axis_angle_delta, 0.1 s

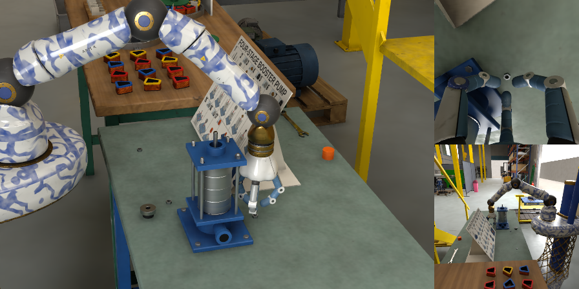R 526 -299 29, -3 1 -100, 30 -95 -2, 23, tips 0 -19 133, 17 9 133, -17 9 133. Base. Camera -295 -1477 958, 46 76 -47, 86 -51 2

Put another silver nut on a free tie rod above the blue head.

position: 0.0 0.0 -1.5; rotation: 0.12 -0.02 0.99 4.0; gripper: 2.2; thumb: 0.0 0.0 0.0; index: 0.0 0.0 0.0; middle: 0.0 0.0 0.0
base: 0.0 0.0 0.0
